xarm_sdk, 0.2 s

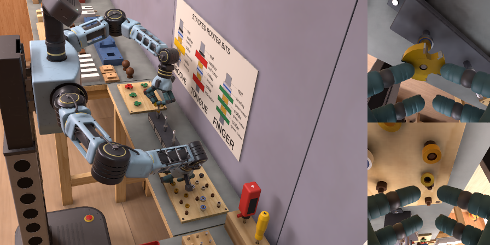R 404 -311 41, -12 49 -86, -99 -7 10, 15, tips 19 -15 110, 19 16 110, -19 15 109, -19 -15 109. L 444 56 110, -22 -16 -96, 64 -77 -1, 24, tips 19 19 110, 19 -22 110, -19 -12 105, -19 12 105. Base. Camera 7 -1347 1044, 31 76 -57, 94 -32 9
right.set_servo_cartesian([403.7, -311.4, 40.5, 173.5, 29.9, -89.3])
right.set_gripper_position(112)
right.move_thumb(18.6, -15.2, 109.5)
right.move_index(18.6, 15.7, 109.6)
right.move_middle(-18.6, 14.7, 108.9)
right.move_ring(-18.6, -14.6, 108.9)
left.set_servo_cartesian([444.1, 56.5, 110.4, -179.3, 15.6, 39.8])
left.set_gripper_position(184)
left.move_thumb(18.6, 18.9, 109.6)
left.move_index(18.6, -21.6, 109.8)
left.move_middle(-18.6, -11.8, 104.9)
left.move_ring(-18.6, 11.8, 104.9)
base.move(0.0, 0.0, 0.0)

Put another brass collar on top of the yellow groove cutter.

right.set_servo_cartesian([403.9, -311.3, 40.5, 173.5, 29.9, -89.3])
right.set_gripper_position(113)
right.move_thumb(18.6, -15.4, 109.3)
right.move_index(18.6, 16.1, 109.4)
right.move_middle(-18.6, 13.9, 109.0)
right.move_ring(-18.6, -14.8, 109.0)
left.set_servo_cartesian([440.1, 61.3, 103.8, -179.2, 15.7, 22.9])
left.set_gripper_position(70)
left.move_thumb(18.6, 12.7, 106.0)
left.move_index(18.6, -10.6, 102.9)
left.move_middle(-18.6, -11.9, 104.8)
left.move_ring(-18.6, 11.9, 104.8)
base.move(0.1, 0.0, 0.0)
